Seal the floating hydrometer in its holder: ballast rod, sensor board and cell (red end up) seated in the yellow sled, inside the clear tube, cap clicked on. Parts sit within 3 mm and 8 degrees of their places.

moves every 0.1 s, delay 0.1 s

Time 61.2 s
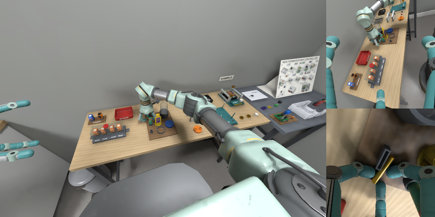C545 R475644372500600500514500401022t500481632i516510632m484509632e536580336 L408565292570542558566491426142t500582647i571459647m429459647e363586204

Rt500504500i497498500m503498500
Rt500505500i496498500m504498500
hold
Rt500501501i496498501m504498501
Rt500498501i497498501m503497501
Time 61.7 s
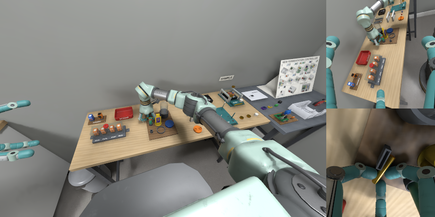C545 R475644372499600500514500401014t500485632i513508632m487508632e536580336 L408565292570542558567491426142t500582647i571459647m429459647e363586205

Ri496497500m504497500
Ri496497500m504497500
R502502499i496497500m504497500
Ri496497500m504497500
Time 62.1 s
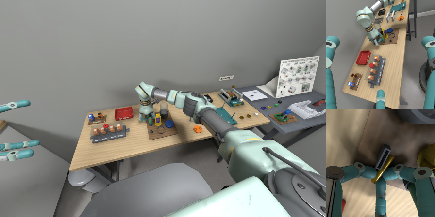C545 R475644372499600500514500401009t500483632i509506632m491506633e536580336 L408565292570542558566491426142t500582647i571459647m429459647e363586205

Ri496497500m504497500
Ri496497500m504497500
Rt500503499i498498498m502498498
Rt500505498i496497496m505497496
Rt500506497i495497495m505497495
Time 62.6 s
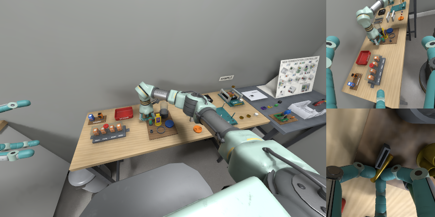C545 R475644372499600500514500401006t500483633i507504633m493504633e536580336 L408565292570542558566491426142t500582647i571459647m429459647e363586205

hold
hold
R502499498
R502497498
R503493497
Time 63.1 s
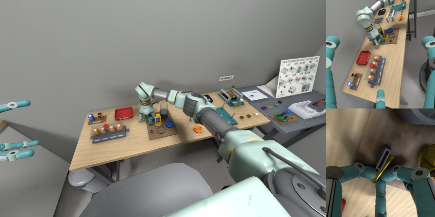C545 R475644372500600500514500401006t500484632i507505632m493504632e536580336 L408565292570542558567491426142t500582647i571459647m429459647e363586205

R502489497
R502486498
R502486498
R502485499
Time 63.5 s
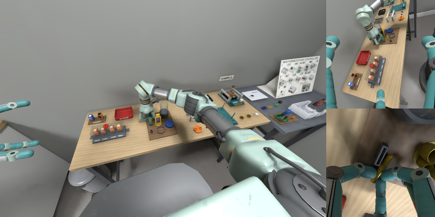C545 R475641371500600500514500401006t500484633i507505632m493504632e537578336 L408565292570542558567491426142t500582647i571459647m429459647e363586204

R501485499
R501485499
R501485499
hold
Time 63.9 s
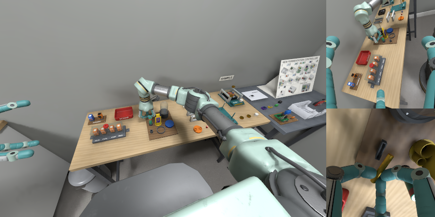C545 R475636371500600500514500401006t500484633i507505632m493504632e538575337 L408565292570542558566491426142t500582647i571459647m429459647e363586204

hold
hold
hold
R501492499
R501484499
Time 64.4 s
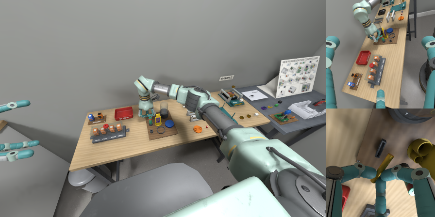C545 R475635371500600500514500401006t500484633i507505632m493504632e538574337 L408565292570542558566491426142t500582647i571459647m429459647e363586204

R501470499
R502458498
R502450493
R503449486500499500500
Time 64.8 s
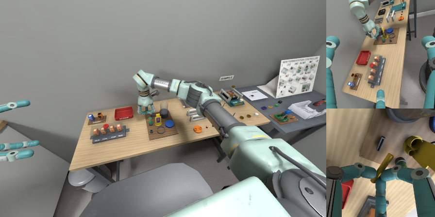C545 R475623370500600500514500401006t500484633i507505632m493504632e539566339 L408565292570542558566491426142t500582647i571459647m429459647e363586204

R504458473500498500500
R506472461500496499500e514491502
R507494449500495499500
R508514442500495499500
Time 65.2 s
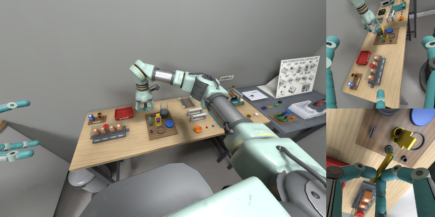C545 R477613359500600500518500402006t500484633i507505632m493504632e544562340 L408565292570542558566491426142t500582647i571459647m429459647e363586204

R508536439499495500500
R508550440499495500500
R507559448499496500500
R506558459500497500500
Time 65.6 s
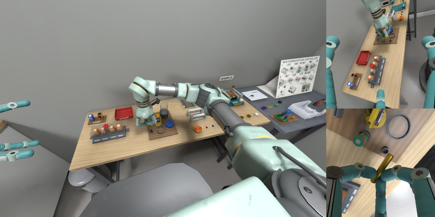C545 R479627340500600500523500403006t500484633i507505632m493504632e549574338 L408565292570542558566491426142t500582647i571459647m429459647e363586204

R504546474500498500500
R503531486e501517495
R502516494
hold
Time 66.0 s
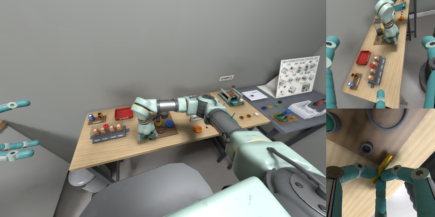C545 R479640333501600500525500403006t500484633i507505632m493504632e549582336 L407565292570542558567491426142t500582647i571459647m429459647e363586204

hold
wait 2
R501501501500500501500
R500504502
R500507502
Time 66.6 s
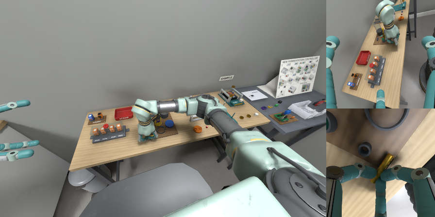C545 R479641333500600500525500403006t500484633i507505632m493504632e550583336 L408565292570542558567491426142t500582647i571459647m429459647e363586204

R501507500
R501505499
hold
hold
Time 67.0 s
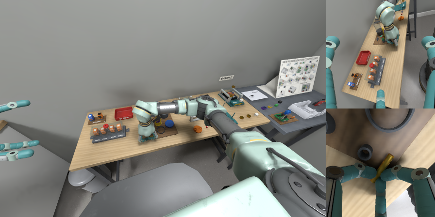C545 R479644333500600500525500403006t500484633i507505632m493504632e550584335 L408565292570542558567491426142t500582647i571459647m429459647e363586204

hold
Rt500504498i496497497m504497497
Rt500501499i502501499m498501499
Rt500497500i509504500m491505500
Rt500496500i511505501m489506501
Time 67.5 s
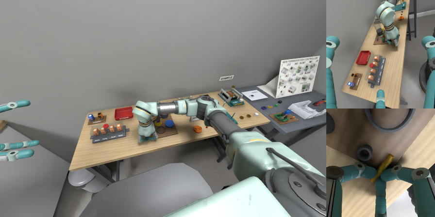C545 R479644334500600500525500403010t500483632i509506631m491506631e550584335 L408565292570542558566491426142t500582647i571459647m429459647e363586204

Rt500495500i511505501m490505501
Rt500498500i505503501
Rm498501500
hold
